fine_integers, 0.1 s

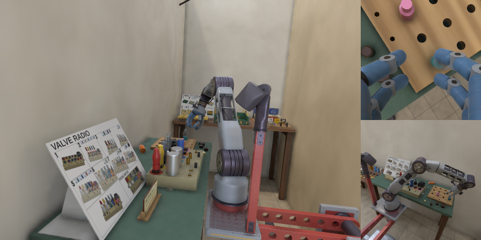R 564 -533 107, 33 34 -88, 85 -51 12, 34, tips 18 -25 146, 18 25 147, -18 25 146, -18 -25 146. Base. Camera 407 1028 426, 15 -97 -18, -99 -16 4
56351,-53313,10746,-25264,-14772,-7121,3423,1838,-2527,14647,1842,2496,14672,-1842,2544,14634,-1842,-2537,14636,0,0,0

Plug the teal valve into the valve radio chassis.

58108,-55074,10566,-25203,-17058,-3567,3451,1851,-2531,14676,1842,2526,14679,-1842,2532,14662,-1842,-2576,14665,3,13,-1
